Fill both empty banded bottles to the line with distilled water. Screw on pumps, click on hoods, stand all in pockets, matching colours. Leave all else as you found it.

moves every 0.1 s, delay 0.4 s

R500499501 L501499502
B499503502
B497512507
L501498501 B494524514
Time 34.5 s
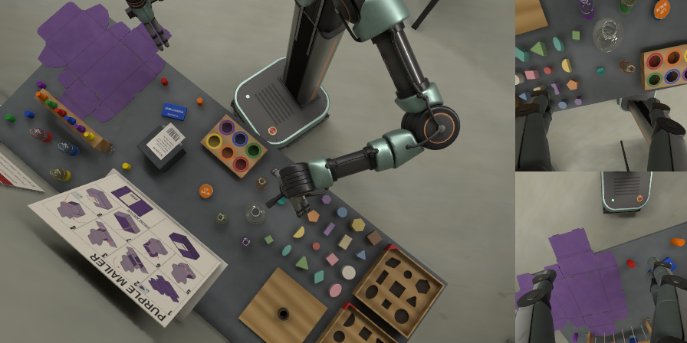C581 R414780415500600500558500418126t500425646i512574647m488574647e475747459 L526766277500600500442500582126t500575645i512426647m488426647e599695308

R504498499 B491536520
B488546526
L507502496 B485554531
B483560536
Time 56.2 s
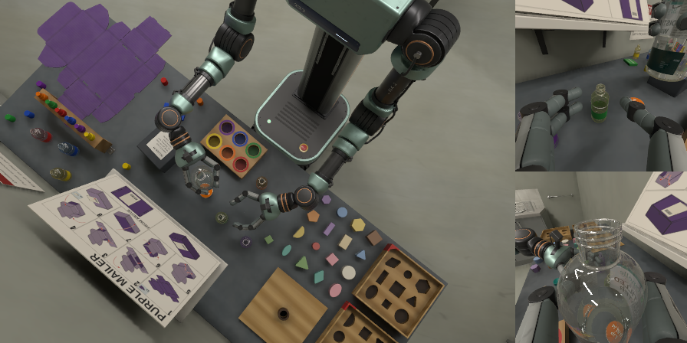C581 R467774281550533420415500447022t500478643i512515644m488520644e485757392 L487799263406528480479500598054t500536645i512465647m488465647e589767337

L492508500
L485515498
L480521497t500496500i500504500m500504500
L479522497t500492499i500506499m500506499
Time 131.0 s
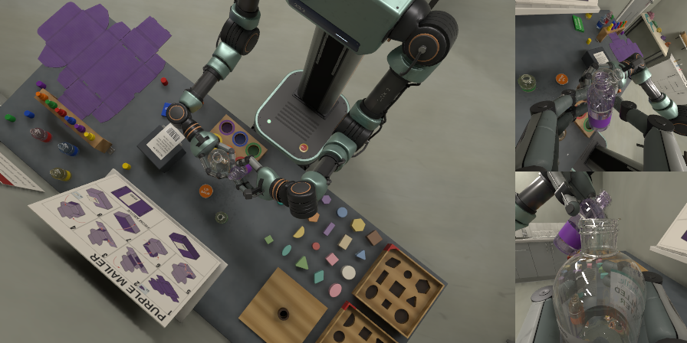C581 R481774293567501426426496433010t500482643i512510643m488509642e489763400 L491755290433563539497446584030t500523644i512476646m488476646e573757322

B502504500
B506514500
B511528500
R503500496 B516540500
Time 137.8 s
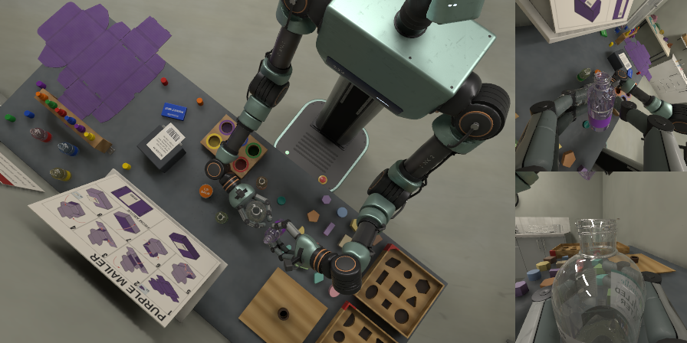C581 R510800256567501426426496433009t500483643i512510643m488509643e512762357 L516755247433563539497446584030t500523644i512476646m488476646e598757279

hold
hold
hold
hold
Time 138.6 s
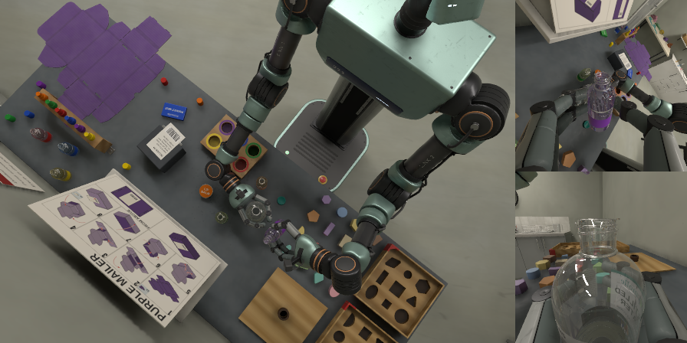C581 R510801256567502426426496433009t500483643i512509643m488509643e512762357 L516755247433563539497445584030t500523644i512476646m488476646e598757279

Rt500499500i500502500m500502500 L498503495488503504500
Rt500498500i500502500m500503500 L498503494485504505500
Rt500498499i500503500m500504500 L497503493483504506500
Rt500490500i500516502m500517502 L497504493482504506500
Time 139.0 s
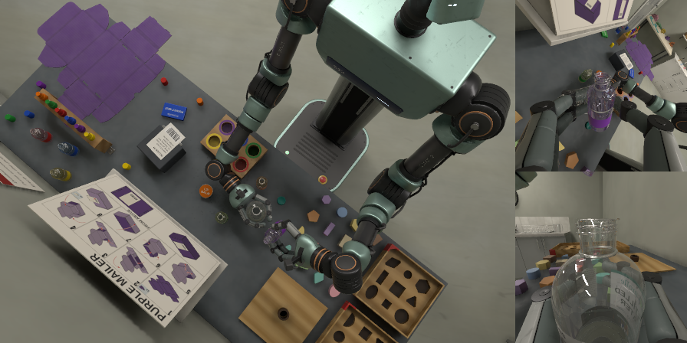C581 R510801256567501426426496433012t500480643i512510643m488509643e512762357 L516756246432564535499451587030t500523644i512476646m488476646e598758280

Rt500478501i500529503m500530503 L498503493482504506500
Rt500469501i500538502m500533503 L498503493482504506500
Rt500477501i500528501m500526501 L497504493482504506500
Rt500490500i500514500 L497504493483503505500
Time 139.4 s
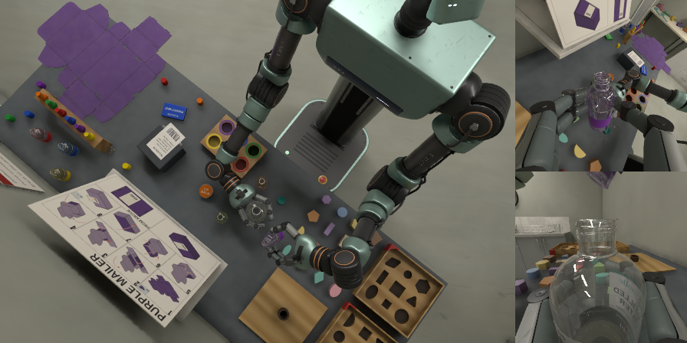C581 R510801256567501426426496433020t500476644i512514643m488513643e512762357 L514757243429566526506469595030t500523644i512476646m488476646e598759282

Rm500507500 L497504494483503505500
L497503494482504505500
L498503494482504505500
L498503494484504505500
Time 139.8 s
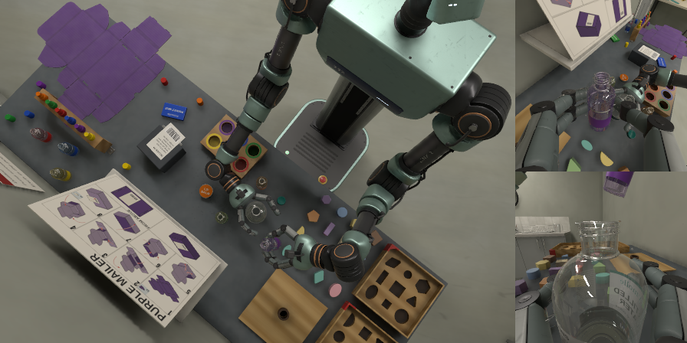C581 R510801256567502426426496433086t500447645i512551646m488549646e512762357 L513760239425565511514498599030t500523644i512476646m488476646e599761287

L498503494485503505500
L499502496489502503500
L500500498493501502500
hold
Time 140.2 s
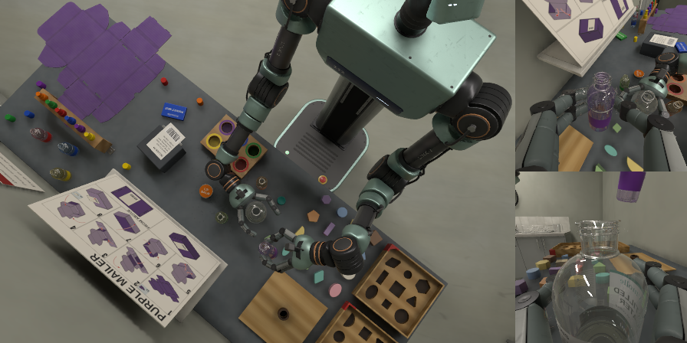C581 R510801256567502426426496433087t500447645i512552647m488552647e512762357 L511761235421561500518523595030t500523644i512476646m488476646e601763291

R500499502
R497497505500501499500 L501499501
R493494509
R490490514
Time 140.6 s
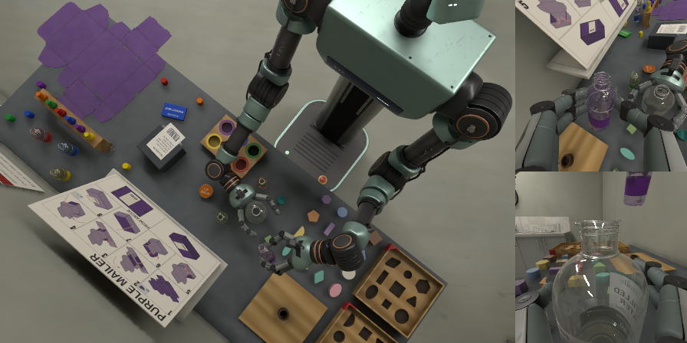C581 R510801256567502426426496433087t500447645i512552647m488552647e512762357 L511762234419558495519535592030t500524644i512476646m488476646e602764293

R486487518499500500500
R481483524
R476479529t500507500i500496500m500496500
R472477533499498502500t500515500i500488500m500488500
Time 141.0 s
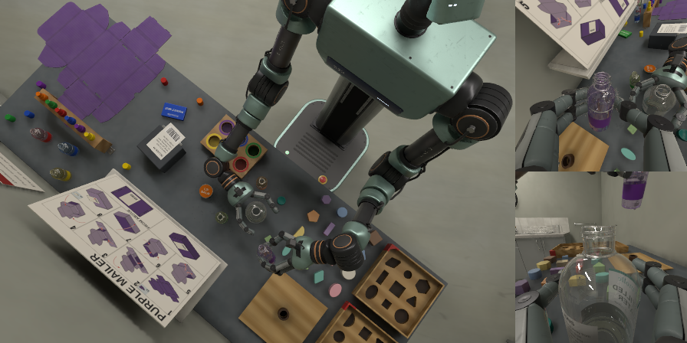C581 R507799259566501425425497434087t500447645i512552647m488552647e512763360 L511762234419558495519535592030t500524644i512476646m488476646e602764293

R470478534498497505500t500513500i500488500m500488500
R472485526494492514500t500507500i500488500m500488500
R475493518491487522500i500488500m500488500
R476497512489483527500t500505500i500488500m500488500
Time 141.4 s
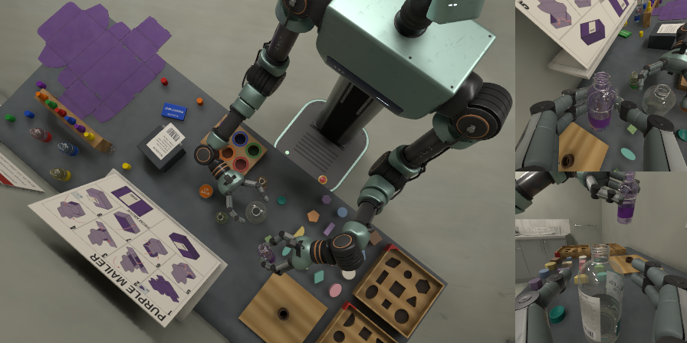C581 R497792270567501426426495433077t500454645i512548647m488548647e508765371 L511762234419558495519535592030t500524644i512476646m488476646e602764293

R478500510490483528500t500511500i500489500m500488500
R479499510490483528500t500512500i500495500m500495500
R478499511489483528500t500503500i500499500m500499500
R478499511489482527500t500504499i500494499m500494499
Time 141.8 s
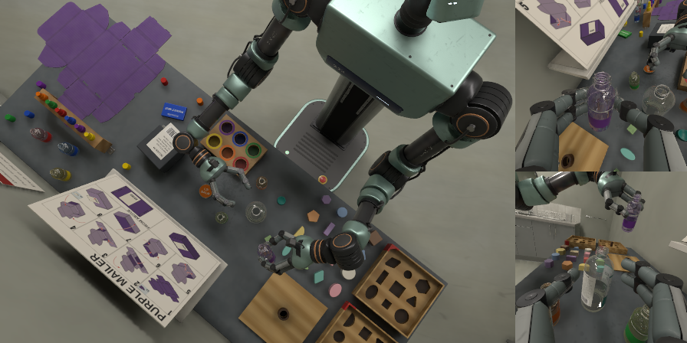C581 R486788279576513436442469425054t500462645i512533647m488533647e497761370 L511762234419558495519535592030t500524644i512476646m488476646e602764293

R477500511489481527500t500503500i500497500m500497500
R477500510490481527500t500507499i500495499m500495499
R476501509490481527500t500502500i500501500m500501500
R475500509489480526500
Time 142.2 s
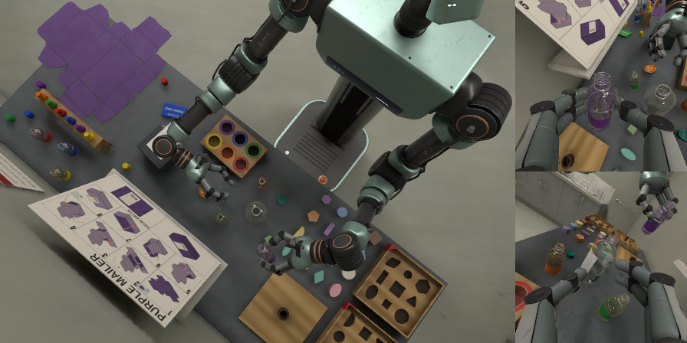C581 R478789282580532450474444422040t500470645i512528647m488528647e490756366 L511762234419558495519535592030t500524644i512476646m488476646e602764293

R475501509490480525500t500499501
R473501509490479526500t500499501
R473501508490478526500
R473500508491477525500
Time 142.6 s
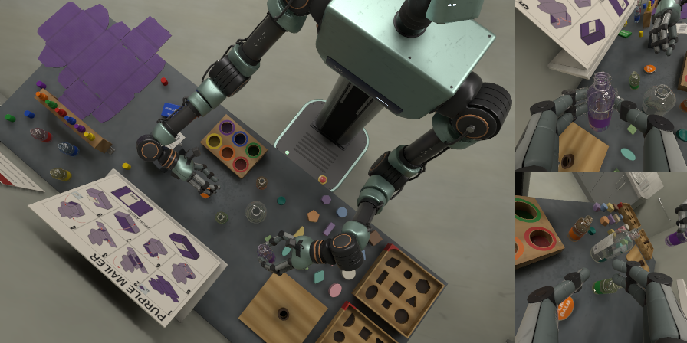C581 R466790287574558466524430433032t500475645i512524646m488524646e482748359 L511762234419558495519535592030t500524644i512476646m488476646e602764293

R473500508492476524500
R473498509493475524500
R474496510494474523500
R475495511496473523500
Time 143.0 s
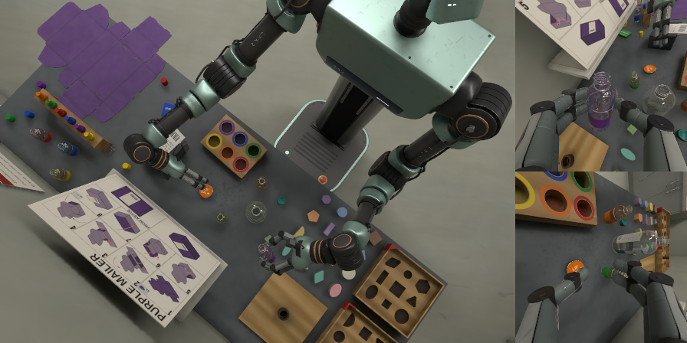C581 R454792290559578477565438456034t500474646i512525646m488525646e480744357 L511762234419558495519535592030t500524644i512476646m488476646e602764293

R475493511497472522500
R476491512499472521500
R477489513500472520500
R479487513501473519500
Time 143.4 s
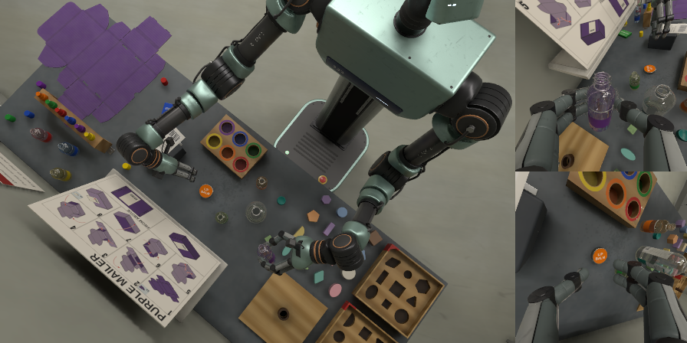C581 R442791294537592487592462491034t500474646i512525646m488525646e479743356 L511762234419558495519535592030t500524644i512476646m488476646e602764293

R483487513502476516500
R488489510502482512500
R493492507502488508500
hold
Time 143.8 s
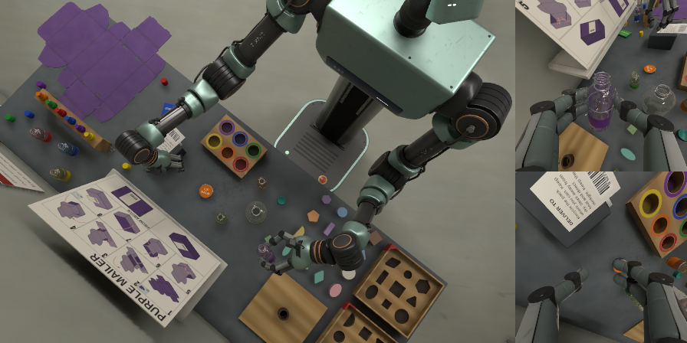C581 R432788298516599495596486524034t500474646i512525646m488525646e480743356 L511762234419558495519535592030t500524644i512476646m488476646e602764293

R500498501501498501500
R501499501
hold
hold
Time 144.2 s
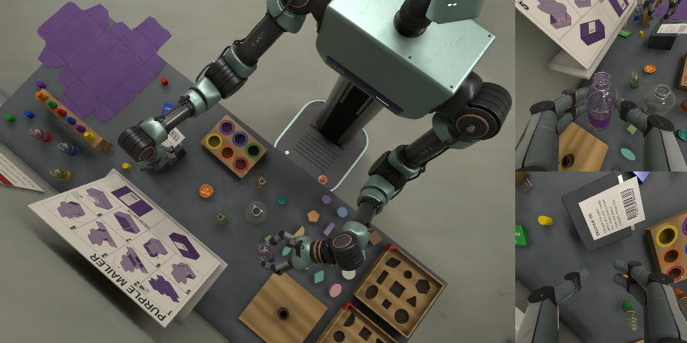C581 R427784302501600500589499546034t500474646i512525646m488525646e481745357 L511762234419558495519535592030t500524644i512476646m488476646e602764293

hold
hold
hold
hold
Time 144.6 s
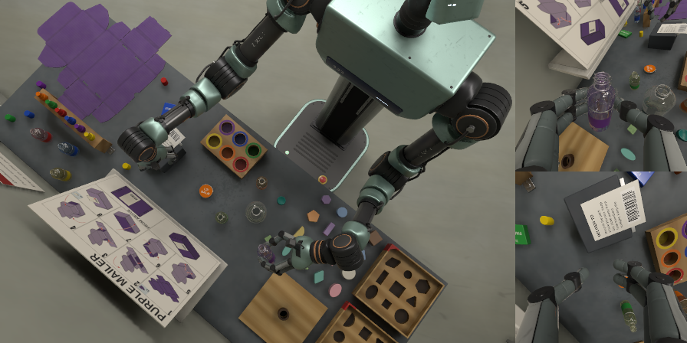C581 R427784302501600500589499546034t500474646i512525646m488525646e481745357 L511762234419558495519535592030t500524644i512476646m488476646e602764293

B500498500
L502499500 B500493500
B501485500
B501476500
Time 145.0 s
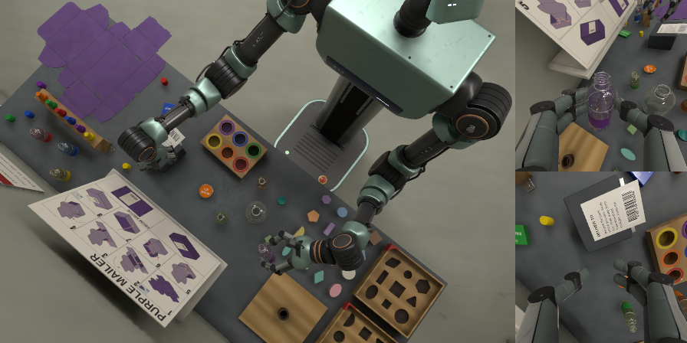C581 R427784302501600500589499546034t500474646i512525646m488525646e481745357 L511762234419558495519535592030t500524644i512476646m488476646e602764293

B502466500
B502459500
B502452500
B502446500
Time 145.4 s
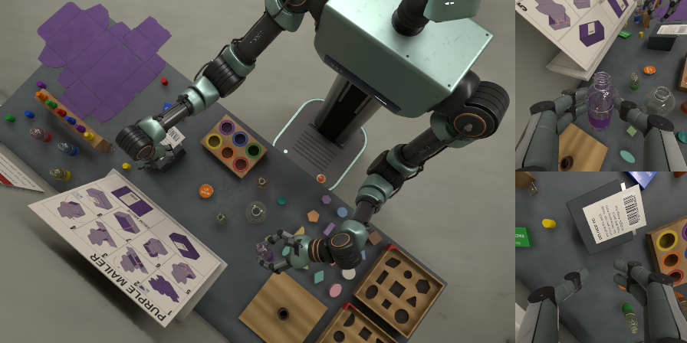C581 R423784304501600500589499546034t500474646i512525646m488525646e477745360 L508762236418558495519535592030t500524644i512476646m488476646e598764296

B502440500
B503436500
L500499502 B503431500
B503428500
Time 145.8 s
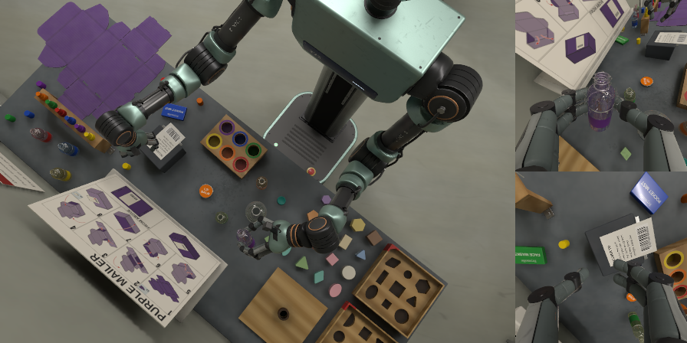C581 R407784316501600500589499546034t500474646i512525646m488525646e461745371 L491762247419558495519535592030t500524644i512476646m488476646e582764307

B503427499
B503426499
B504426500
B503425500
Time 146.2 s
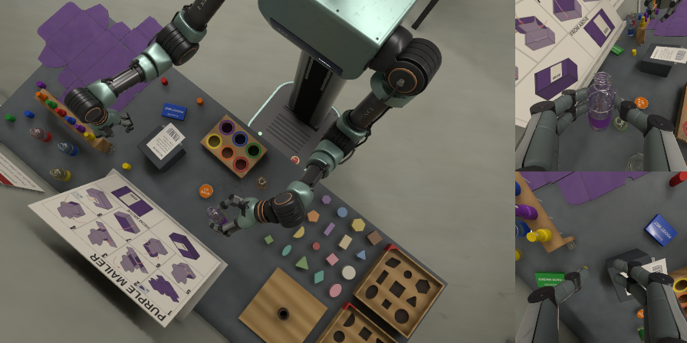C581 R388784330501600500589499546034t500474646i512525646m488525646e444745383 L472762261418558495519535592030t500524644i512476646m488476646e565764319

B503427500
B503431500
B503433500
B503439500
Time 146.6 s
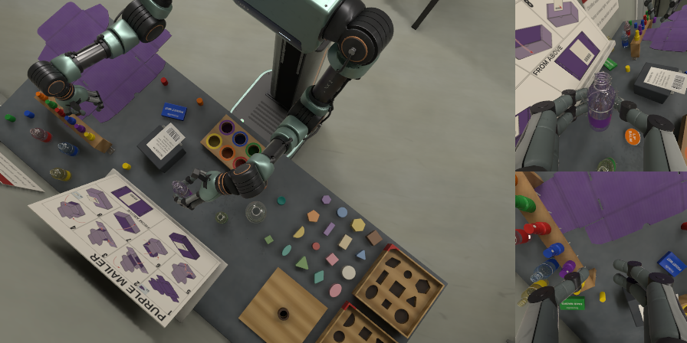C581 R359784350501600500589499546034t500474646i512525646m488525646e413745405 L444762282419558495519535592030t500524644i512476646m488476646e534764341

B502444500
B502451500
B502458499
B502466499
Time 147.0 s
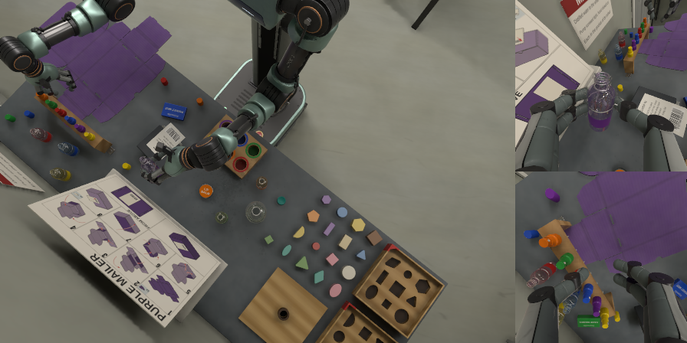C581 R336785366501600500589499546034t500474646i512525646m488525646e391745421 L421762298419558495519535592030t500524644i512476646m488476646e512764357

B501473500
B501481501
B500490500
hold
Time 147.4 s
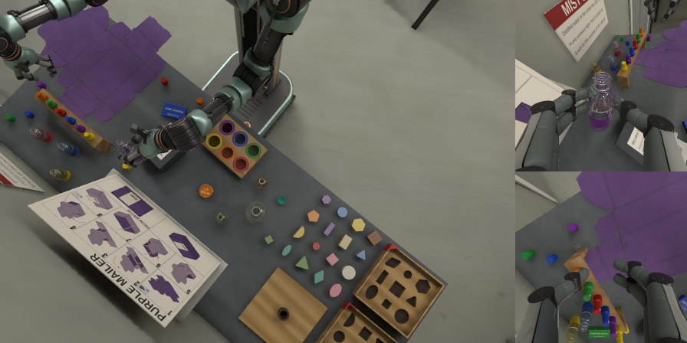C581 R321785377501600500589499546034t500474646i512525646m488525646e376745432 L405762309419558495520535592030t500524644i512476646m488476646e497764367

hold
hold
hold
hold
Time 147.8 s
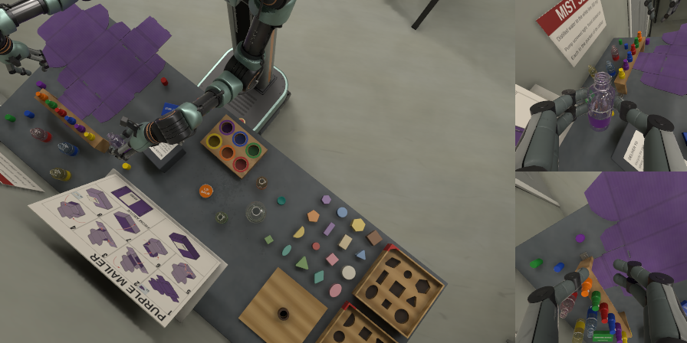C581 R317785380501600500589499546034t500474646i512525646m488525646e372745435 L401762312419558495520535592030t500524644i512476646m488476646e493764371

hold
hold
hold
hold
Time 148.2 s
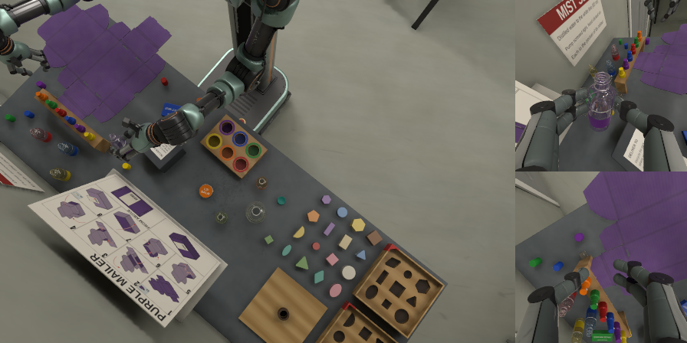C581 R318784380501600500589499546034t500474646i512525646m488525646e372745435 L402762311419558495519535592030t500524644i512476646m488476646e493764371

R504498495
R507497488
R512495477499500501500
R518493467
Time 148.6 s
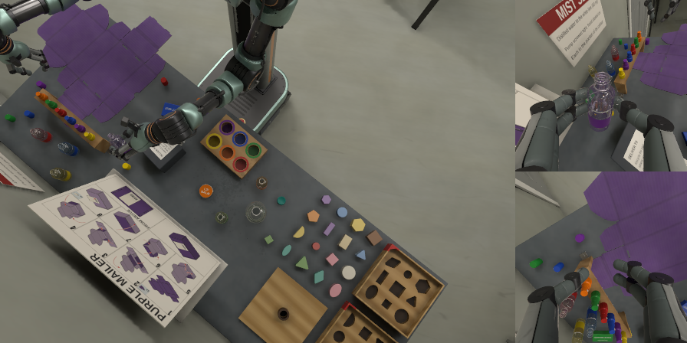C581 R318784380501600500589499546034t500474646i512525646m488525646e372745435 L402762311419558495520535592030t500524644i512476646m488476646e493764371

R525493459
R531495455
R534497456
R534498457500500500500
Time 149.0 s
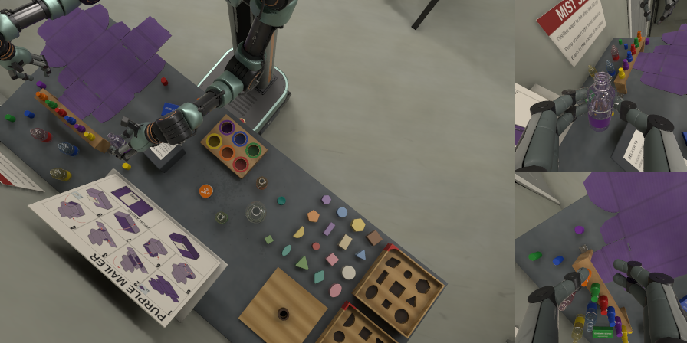C581 R322783371500600499589500546034t500474646i512525646m488525646e375744428 L402762311419558495520535592030t500524644i512476646m488476646e493764371

R534500458
R534502460
R533507463500500500500
R530510469
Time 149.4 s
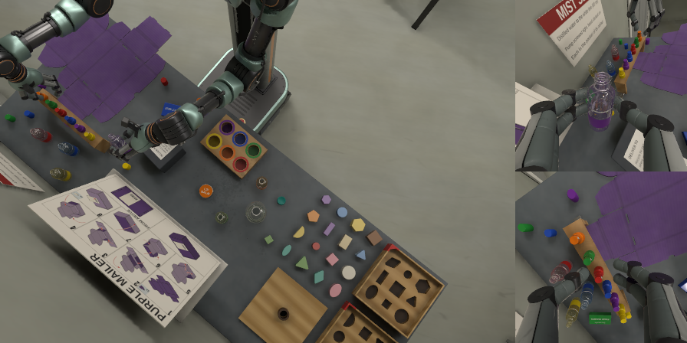C581 R335782353500600500589500546034t500474646i512525646m488525646e383739415 L402762311419558495519535592030t500524644i512476646m488476646e493764371

R523509478
R514506488500500501500
R507503495
hold
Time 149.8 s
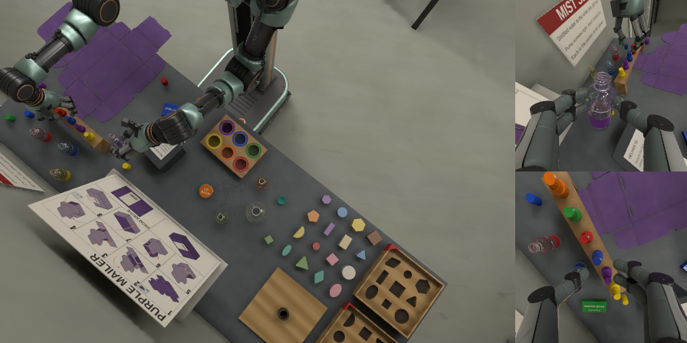C581 R347784339501600500589499546034t500474646i512525646m488525646e389734407 L402762311419558495519535592030t500524644i512476646m488476646e493764371

R500498502499500500500
hold
hold
hold
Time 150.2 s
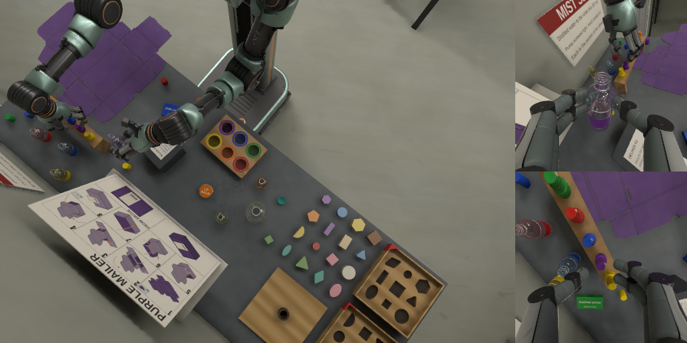C581 R352787334500600501589500546034t500474646i512525646m488525646e392731403 L402762311419558495520535592030t500524644i512476646m488476646e493764371

hold
R500505501
R499513501
R498522501
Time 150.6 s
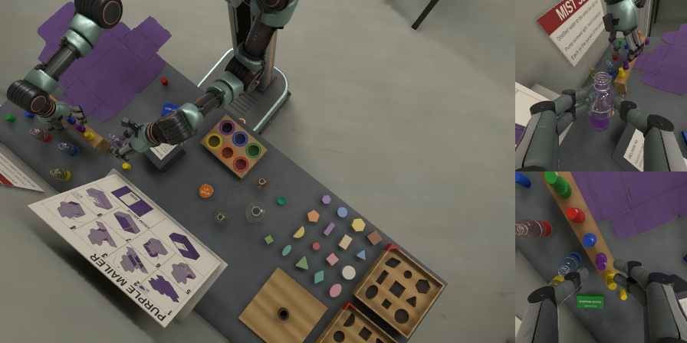C581 R352787334500600500589500546034t500474646i512525646m488525646e392731403 L402762311419558495520535592030t500524644i512476646m488476646e493764371

R498526501t500505500i500497501m500497501
R499524501i500496501m500496501
R501515502t500505500i500495500m500495500
R501506502t500505500i500494500m500494500
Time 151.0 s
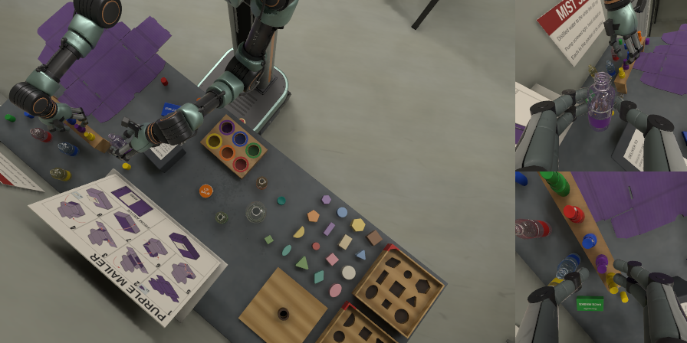C581 R351791334500600500589500546034t500474646i512525646m488525646e392731403 L402762311419558495519535592030t500524644i512476646m488476646e493764371

R502501502t500505500i500494500m500494500
Rt500505500i500495500m500494500
Rt500505500i500494500m500494500
Rt500502499i500498499m500498499
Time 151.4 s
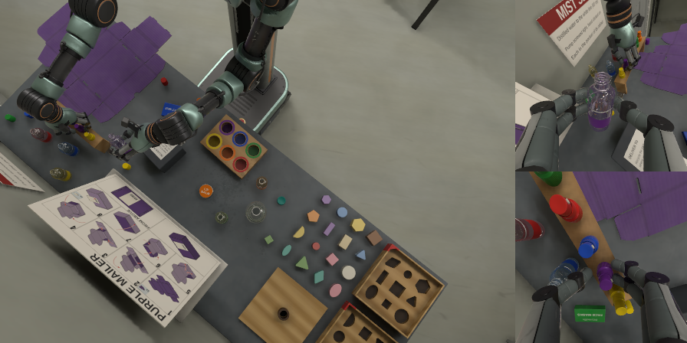C581 R351800333500600500589500546023t500480646i512520647m488520647e390728402 L402762311419558495520535592030t500524644i512476646m488476646e493764371

Rt500513494i500490496m500490496
Rt500524488i500482492m500482492
Rt500530483i500476489m500476489
Rm500476488
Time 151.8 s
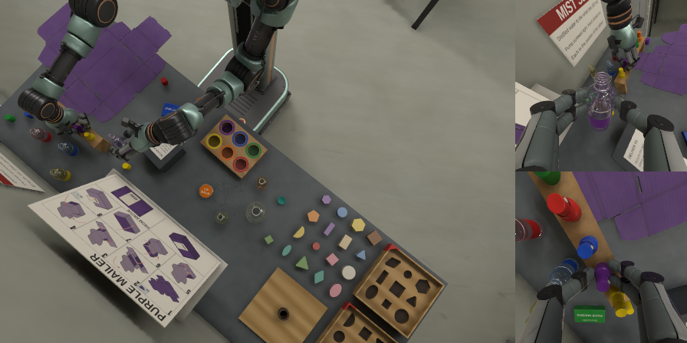C581 R351800333500600500589500546016t500483646i512517647m488517648e390728402 L402762311419558495520535592030t500524644i512476646m488476646e493764371

Rm500475488
hold
hold
hold
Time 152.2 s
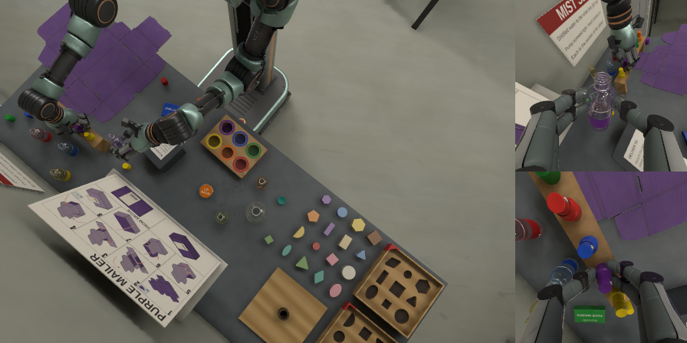C581 R351800333500600500589500546012t500486644i512515646m488516647e390728402 L402762311419558495520535592030t500524644i512476646m488476646e493764371

R501493503 L500499502502500501500
R501486503 L500498502504500502500
R502477502 L500498502504499502500
R502470502 L500498502504499502500
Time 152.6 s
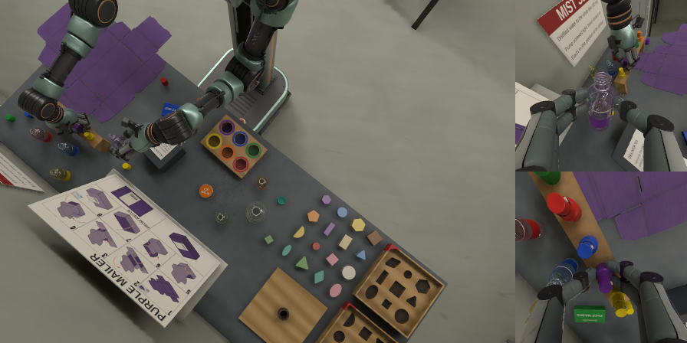C581 R351800333500600500589500546012t500486644i512515646m488516647e390728402 L402762311419558495520535592030t500524644i512476646m488476646e493764371

R501462502
R500457502
R500453500500502500500
R500456499499505499500
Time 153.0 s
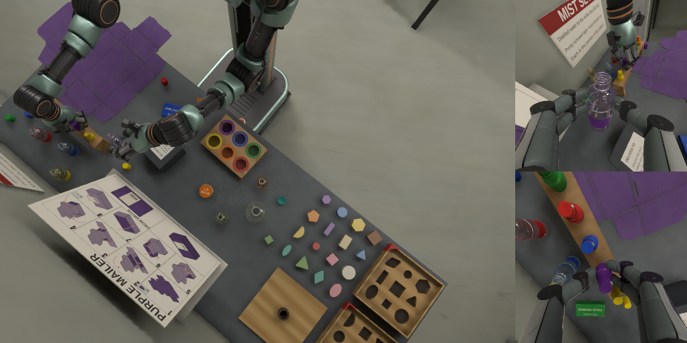C581 R351792333500600500589500546012t500486644i512515646m488516647e391731403 L402762312417556498518530594030t500524644i512476646m488476646e494764370

R499460496497511498500
R499465494496516497500
R502470493496518495500
R506471490496517494500
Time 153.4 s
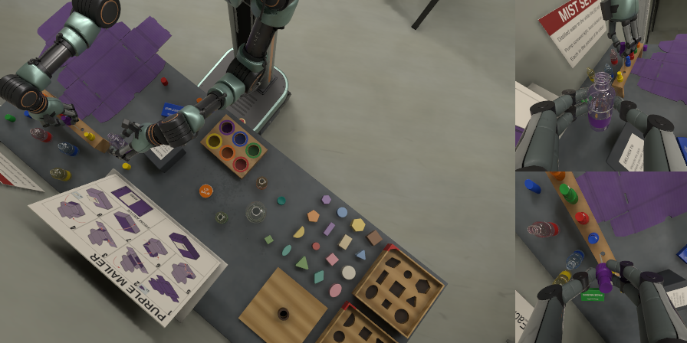C581 R351776333500600500590500544012t500486644i512515646m488516647e391730402 L402762312417556498518529594030t500524644i512476646m488476646e494764370

R511475489495516493500
R516477487495516492500
R518477487495516492500
R518476486495516491500
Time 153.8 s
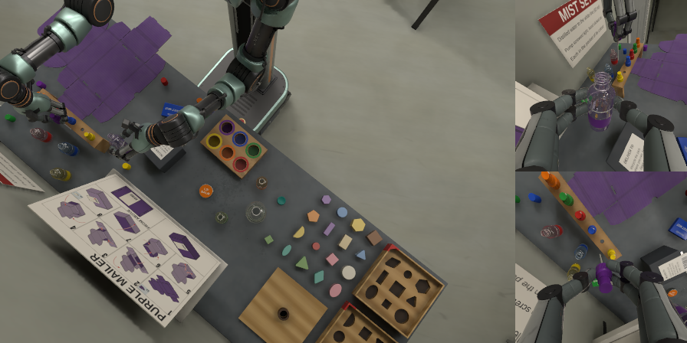C581 R351763330505600494597497524012t500486644i512515646m488516647e389724400 L402762312417556498518529594030t500524644i512476646m488476646e494764370

R517477486495516491500
R517477486495516491500
R517477486496516491500
R517476486496516491500
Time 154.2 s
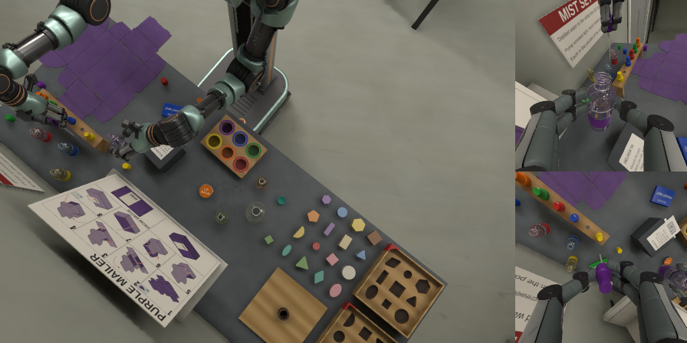C581 R357753324513598485599487502012t500486644i512515646m488516647e389720399 L402762312417556498518529594030t500524644i512476646m488476646e494764370

R517477487496515491500t500527485m500474487
R515481489496513492500
R510485492497510494500
R507490496498506496500
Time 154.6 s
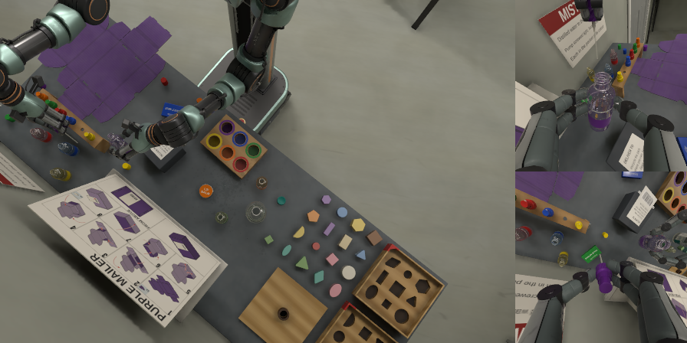C581 R364744317521595475594474480012t500486644i512515646m488516647e389717397 L402762312417556498518529594030t500524644i512476646m488476646e494764370

R504495499
hold
hold
hold
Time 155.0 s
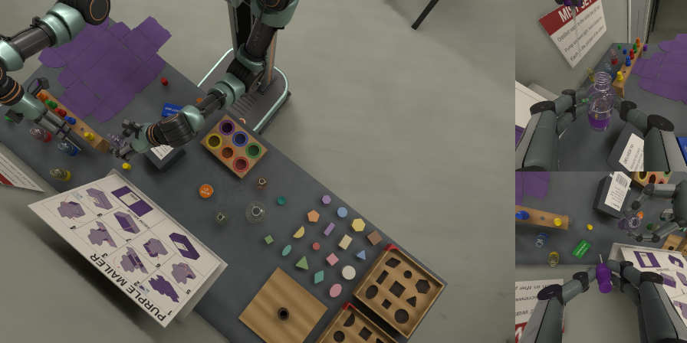C581 R370736312526591467586463466012t500486644i512515646m488516646e390715396 L402762312417556498518529594030t500524644i512476646m488476646e494764370

hold
hold
R500500502 L500499502
R500500502500501500500
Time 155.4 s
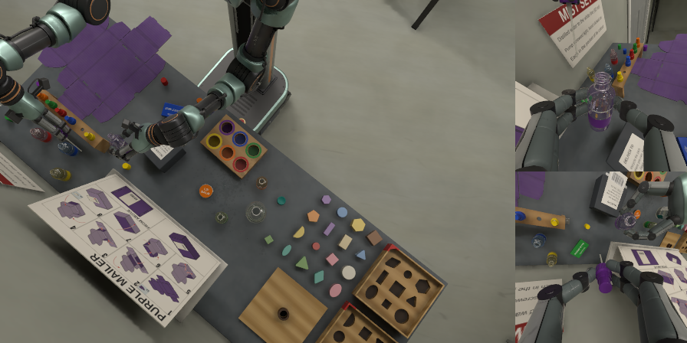C581 R370736312526591467586463466012t500486644i512515646m488516646e390715396 L402762312417556498518529594030t500524644i512476646m488476646e494764370

hold
L500498501
hold
B500499500
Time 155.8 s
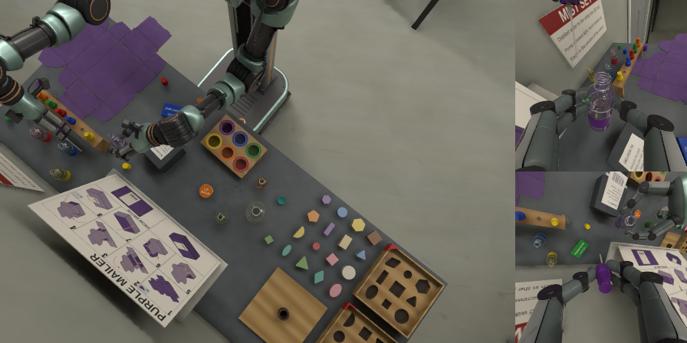C581 R370736312526591467586463465012t500486644i512515646m488516646e390716396 L401762312417556498518529594030t500524644i512476646m488476646e494764370

B500491500
B500477500
B500461501
B500449501
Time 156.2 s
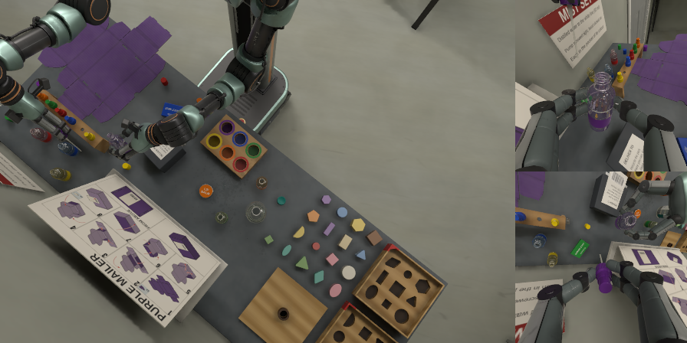C581 R370736312526591466586463465012t500486644i512515646m488516646e390716396 L401762312417556498518529594030t500524644i512476646m488476646e494764370

R493499507 B499443500
B499442500
B499449500
B500462501
